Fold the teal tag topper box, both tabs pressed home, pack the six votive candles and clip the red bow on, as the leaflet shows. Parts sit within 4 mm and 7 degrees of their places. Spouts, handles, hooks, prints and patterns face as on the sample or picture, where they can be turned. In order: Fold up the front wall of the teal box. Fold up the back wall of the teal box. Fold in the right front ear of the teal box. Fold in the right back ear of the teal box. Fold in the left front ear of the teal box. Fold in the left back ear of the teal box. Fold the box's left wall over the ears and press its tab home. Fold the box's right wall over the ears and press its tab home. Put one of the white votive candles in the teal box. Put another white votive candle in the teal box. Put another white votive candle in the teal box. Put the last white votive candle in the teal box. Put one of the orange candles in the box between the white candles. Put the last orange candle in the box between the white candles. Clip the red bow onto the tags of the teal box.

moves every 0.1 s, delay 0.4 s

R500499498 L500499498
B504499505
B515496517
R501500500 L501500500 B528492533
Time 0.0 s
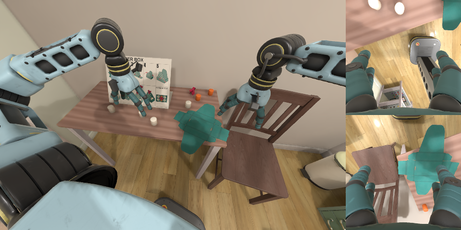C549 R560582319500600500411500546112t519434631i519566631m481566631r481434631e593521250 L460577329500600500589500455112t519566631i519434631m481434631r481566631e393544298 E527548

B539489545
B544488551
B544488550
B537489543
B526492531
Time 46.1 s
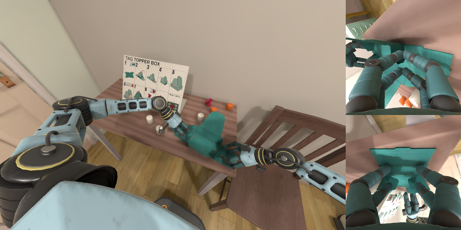C548 R563636306445574538443500418044t519470631i519530631m481531631r481470631e620568218 L515631332560575472448563558000t519505630i519494631m481493630r481503630e415574315 E527548

L522498535t500492496i500514493m500511494r500489494
L522499535t500499499i500504498m500502499r500498499
L522500534t500499499m500501499r500499499
L519502529501499500500t500499499i500504498
Ri500498500 L513507518i500504498
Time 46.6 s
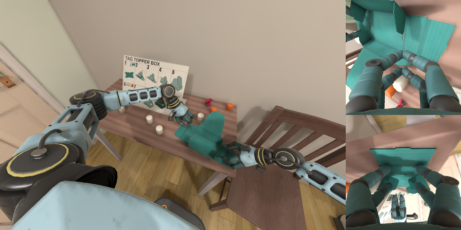C548 R563636306445574538443500418044t519470631i519530631m481531631r481470631e620568218 L520628346552582476427557537000t519504630i519494631m481493630r481503630e427572321 E527548

L507516508
L502528501
L500530495501501500500
L498522489501503500500
L496511484498503501500m500503499
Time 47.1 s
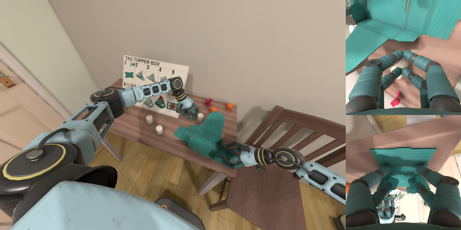C548 R563636305445574538443500418044t519470631i519530631m481531631r481470631e619568218 L528628359551583476424556534000t519507631i519494631m481491630r481504630e441573324 E527548

L492503481492503504500
L492500480487501504500
L494499479483500503500t500498499i500503498
Ri500498501 L499499478481498501500
L506499476481497498500
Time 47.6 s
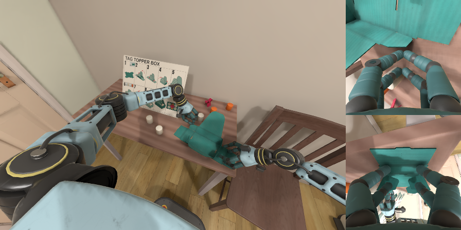C548 R563636305445574538443500418044t519470631i519530631m481531631r481470631e620568218 L528637357550583476425556535000t519507631i519494631m481491630r481504630e442576323 E527548

Rt500500501 L513499476482494497500e506507498
L518499475485490498500
L520500478489487500500r500497499
L520500480494486501500t500498499
L516500486497489500500
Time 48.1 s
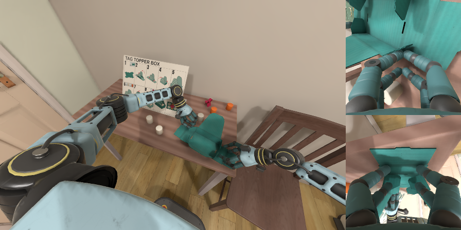C548 R563636305445574538443500418044t519470631i519530631m481531631r481470631e620568218 L526636348548577459423560523000t519507630i519494630m481491630r481504630e443578323 E527548

Rt501499500 L510499491m500503499
L496498502500501499500r500497498
L478496516502509500500t500499499
Ri500498500 L466494524506515499500
L462492524512516499500m500504499
